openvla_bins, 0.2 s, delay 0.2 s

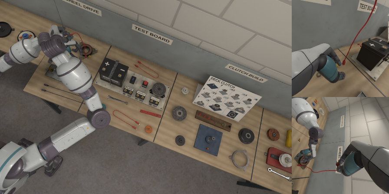R -445 -359 1195, 37 -22 90, -66 -75 8, 0, tips 22 46 153, 25 72 154, 9 55 79. L -514 -318 1568, 33 62 71, -63 70 -33, 15, tips 21 -33 153, 23 -83 155, 9 -54 93. Base. Camera 1585, 15 -30 -94

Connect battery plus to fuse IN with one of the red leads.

128 128 128 128 128 128 0 129 128 127 128 128 128 128 128 128 128 128 128 128 128 128 33 128 128 128 128 128 128 128 128 128 128 128 128
